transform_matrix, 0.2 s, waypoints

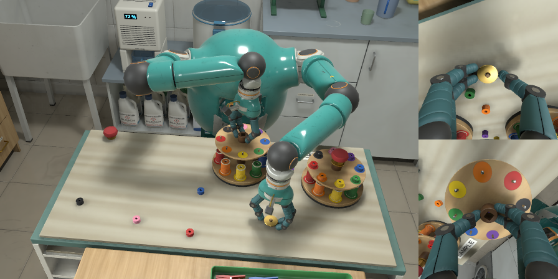R 405 -22 138, 0 -3 -100, -83 -56 1, 20, tips 0 -20 145, 12 18 146, -12 17 146. L 629 38 27, 0 -1 -100, -42 -91 1, 37, tips 0 27 145, 12 -26 146, -12 -27 146. Base. Camera 1326 -158 920, -76 3 -65, 3 100 1
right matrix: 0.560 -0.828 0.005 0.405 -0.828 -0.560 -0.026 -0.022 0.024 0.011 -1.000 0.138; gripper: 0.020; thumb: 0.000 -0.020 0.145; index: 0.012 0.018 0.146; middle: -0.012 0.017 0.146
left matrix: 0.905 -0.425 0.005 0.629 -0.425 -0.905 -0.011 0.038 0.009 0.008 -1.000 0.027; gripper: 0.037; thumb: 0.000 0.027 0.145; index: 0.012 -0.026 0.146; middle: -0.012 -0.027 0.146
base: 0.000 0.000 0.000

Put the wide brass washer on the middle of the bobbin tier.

right matrix: 0.560 -0.828 0.005 0.405 -0.828 -0.560 -0.026 -0.022 0.024 0.010 -1.000 0.129; gripper: 0.006; thumb: 0.000 -0.002 0.138; index: 0.012 0.001 0.139; middle: -0.012 0.004 0.142
left matrix: 0.905 -0.425 0.004 0.629 -0.425 -0.905 -0.011 0.038 0.009 0.008 -1.000 0.025; gripper: 0.020; thumb: 0.000 0.014 0.142; index: 0.012 -0.016 0.144; middle: -0.012 -0.017 0.144
